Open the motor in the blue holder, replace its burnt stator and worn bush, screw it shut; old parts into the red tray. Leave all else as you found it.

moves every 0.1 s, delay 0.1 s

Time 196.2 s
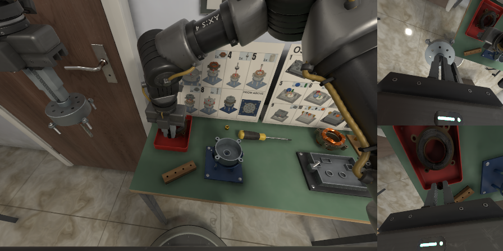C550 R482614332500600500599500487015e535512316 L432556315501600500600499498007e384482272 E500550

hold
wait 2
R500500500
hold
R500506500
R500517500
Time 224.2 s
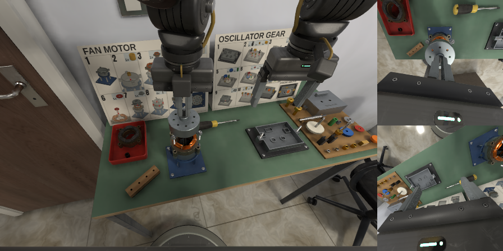C550 R553569323500600500400500500098e607489291 L497571317500600500600500497007e437483299 E500550

L499501500
L499503500
L499505500
L499505500
L499505499
L500505499
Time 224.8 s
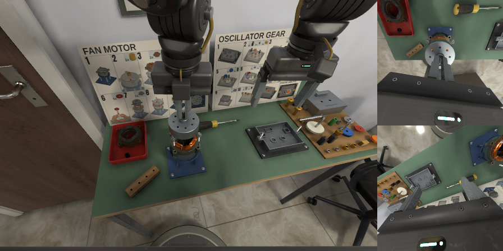C550 R553569323500600500400500500098e607489291 L496574317500600500600500497007e437484300 E500550

L500504499
L500505500
L500505500
L500505500
L500505499
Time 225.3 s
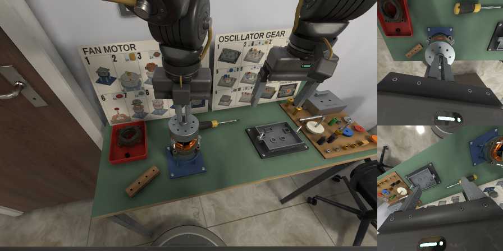C550 R553569323500600500400500500098e607489291 L497577317500600500600500497007e437486302 E500550

L500505499
L500505499
L500505500
L499505500
L499505500
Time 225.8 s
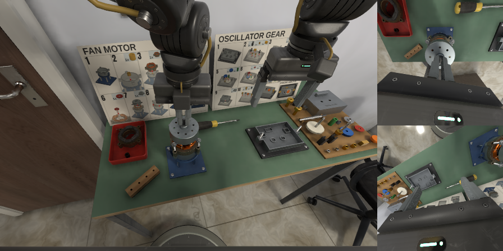C550 R553569323500600500400500500098e607489291 L496580317500600500600500497007e438487304 E500550

L500505500
L500505500
L500505499
L500504499
L500503499
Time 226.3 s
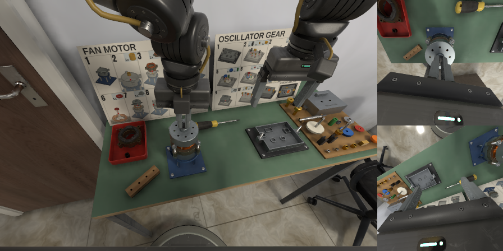C550 R553569323500600500400500500098e607489291 L496583317500600500600500497007e438489305 E500550

hold
hold
hold
L500502500
L500506500
L500508500
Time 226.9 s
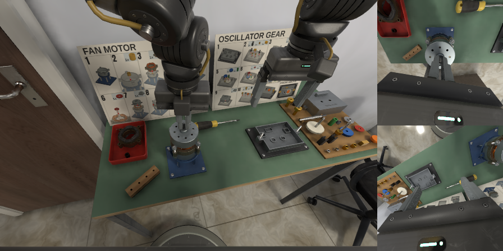C550 R553569323500600500400500500098e607489291 L497584317500600500600500497007e438490306 E500550

L500507499
L500505499
L500504499
L500503500
L500503500
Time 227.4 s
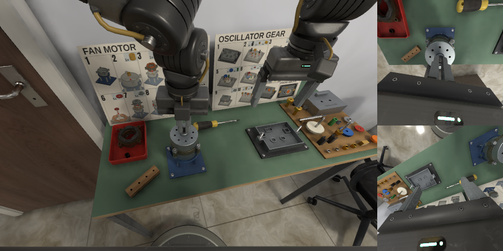C550 R553569323500600500400500500098e607489291 L496587317500600500600500497007e439492308 E500550

hold
hold
hold
L500499500
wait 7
L500500500500500500519
hold
hold
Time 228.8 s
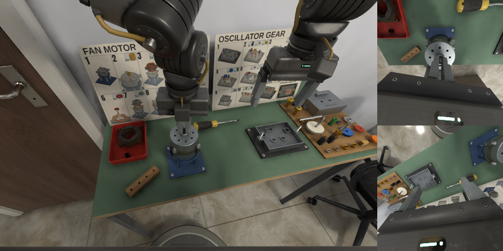C550 R553569323500600500400500500098e607489291 L497588317500600500600500497007e439492308 E500550

hold
hold
hold
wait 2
R491508507500509501460 L500489499
R481518515500519501460 L497479499
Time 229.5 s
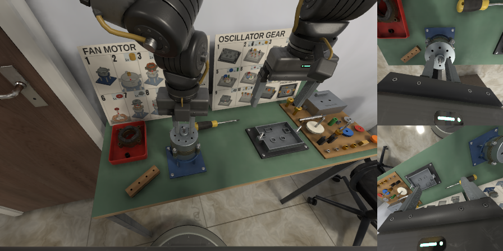C550 R553569324500600500400500503095e606489292 L496587317500600500600500497026e439492308 E500550

R471529523499529501460 L485474501
R466534527499534501461 L470478504
R463537530499537501500 L456483506500499500500
R462537530500538501500e465525535 L448486506e452491486
R462537530500538501500e463527532 L443488506e449493484
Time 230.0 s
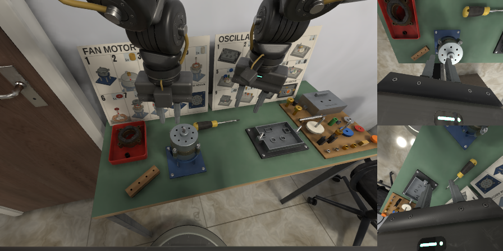C550 R538585336498600499415499553042e592499309 L483577319500600500600500498026e424486302 E500550

R462537529499538501500e463529530 L443488505500499500500e449495481
R463537529499538502500e464532528 L443488505
R464537529499537502500 L444488506
R467535527499534501500 L444488506
R472533523499528501500 L446488505500499501500
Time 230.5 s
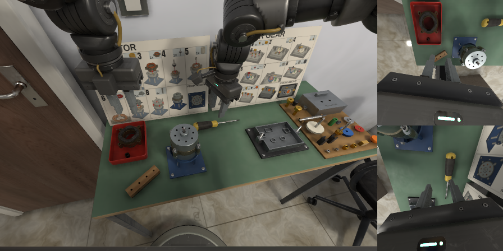C550 R520602350496600498461500592042e575514321 L456572322501600500600499499026e400486293 E500550

R482530515500518501500 L453490504
R491525507501509500500 L464492503
R498516502501503500500 L480495502
hold
hold
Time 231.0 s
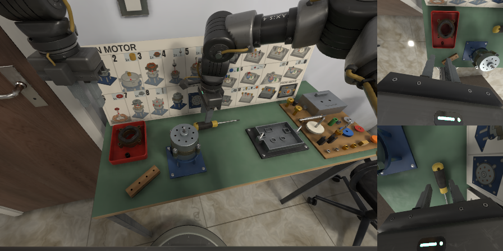C550 R515612354495600499477500597042e570522325 L441569323500600500600500500026e390487287 E500550

hold
hold
hold
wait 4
R501510501
R501520501500499500500
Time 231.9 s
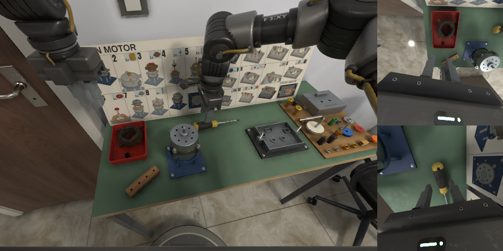C550 R515613354495600499477500597042e570523326 L441569323500600500600500500026e390487287 E500550

R500526501
R499524501
R499522500
R499520499
R499517499
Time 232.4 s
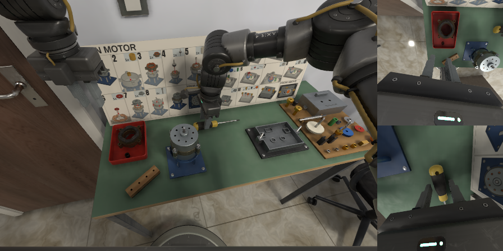C550 R515624354495600499476500597042e569531328 L441569323500600500600500500026e390487287 E500550

R500513500 L500500500
R500508500
hold
hold
hold
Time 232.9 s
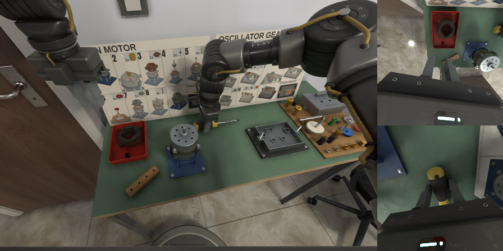C550 R515628354495600499476500597042e568533328 L441569323500600500600500500026e390487287 E500550

R500499500500500500460
R500499500500500500460
R500500500500500500460
R500500500500500500462
Re499496499
hold
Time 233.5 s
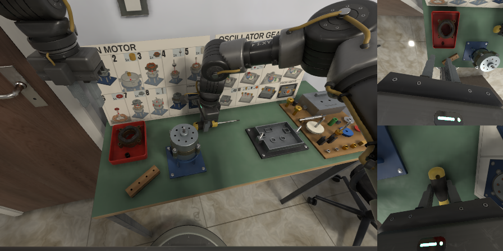C550 R515628354495600499476500597033e568533328 L441569323500600500600500500026e390487287 E500550

hold
hold
R500486500 L513493500500500494530e498499497
R500470499 L526486501500500489500
R498453496500501503500 L541478501500500483500
R496446491500502506500 L548474500500500479500
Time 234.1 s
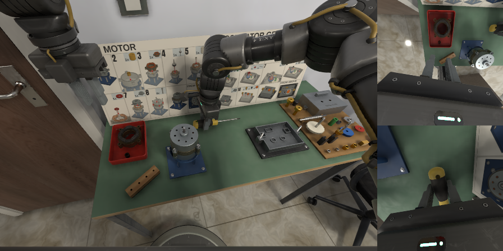C550 R515621354495600499476500597033e570526326 L447565323508600500600492500039e389487286 E500550

R493443485500504511500 L553472500500500477500
R490444479499505515500 L554471501500500476500e489513506
R487445475498506518500 L554470501500500476500e492514508
R487445474498506519500 L554469501500500476500e493516511
R487445474498506519500 L553469501500500476500e495518514
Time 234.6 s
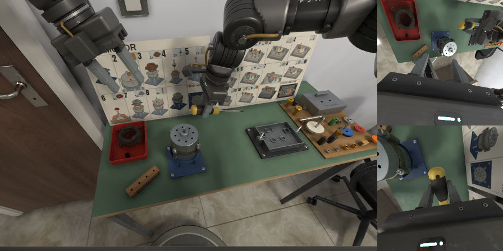C550 R511595345474597500484496599033e587516320 L471552324543590500590457500056e385493289 E500550

R487445474498505519500e539491483 L551470502499500476500e497517516
R486444473497505519500e537493483 L544474502499500479500
R487444473496505519500e534496484 L534480501500500484500
R487444473496505520500e532500485 L520488500500500490500
R487445474496505519500
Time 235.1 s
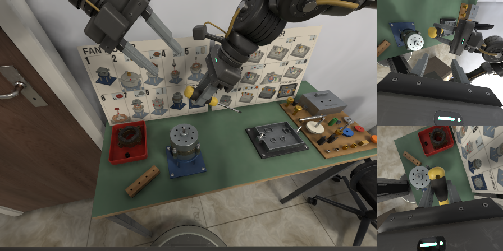C550 R505569333446584500494496600033e604513313 L492540324569572500572431500056e385498295 E500550

R489453478497504516500
R491463482497503513500
R495479490498501508500 L500500500
R498491496
R500498500500500501500
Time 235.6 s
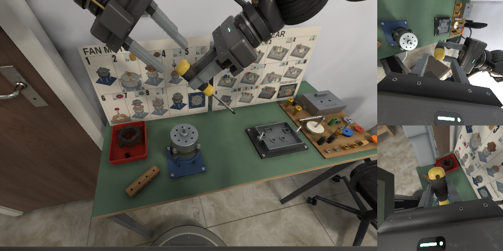C550 R501552325430571500500500600033e610514310 L493540324571571500571429500056e385499296 E500550

hold
hold
hold
L508508499
L517517500
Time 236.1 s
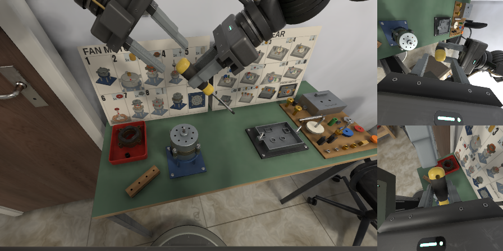C550 R501552325429571500500500600033e611515309 L493540325571571500571429500056e385499296 E500550

L524525500
L526526501
L525524500
L521520499
L513513499
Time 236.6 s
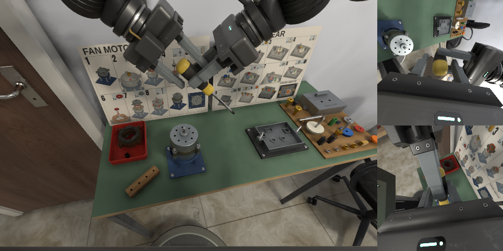C550 R501552325429571500500500600033e610515309 L505552324571571499571429500056e394502304 E500550

hold
hold
hold
L500500499500500500460
L500500500500500500460
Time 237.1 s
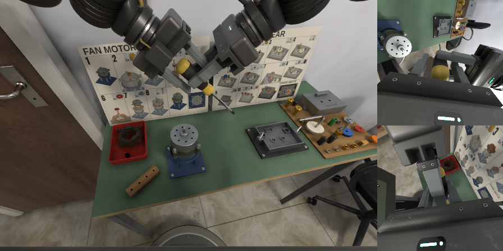C550 R501552325429571500500500600033e610515309 L506553324571571500571429500054e395503306 E500550

L500500500500500500460
L500500500500500500460
hold
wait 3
R500500500500500500513
hold
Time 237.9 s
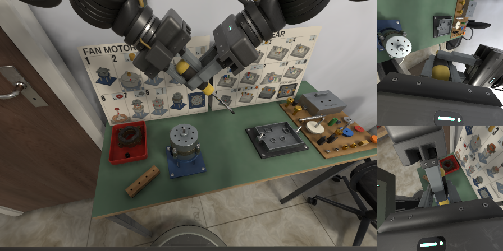C550 R501552325429571500500500600033e610515309 L506553324571571500571429500029e395503306 E500550

hold
hold
R505495499
R513486499
R524477500
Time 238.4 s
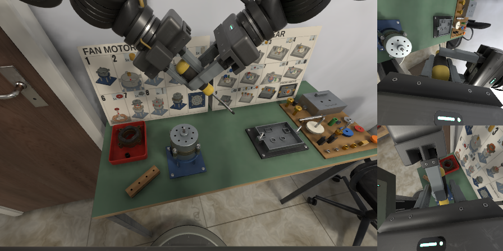C550 R503550325429571500500500600046e612514308 L506553324571571500571429500029e395503305 E500550

R534471500
R542477500e530496474 L500498499496495502500
R548492499e535504472 L499496497488486506500
R550507499 L498493494479476511500
R552515499 L498492492473467515500
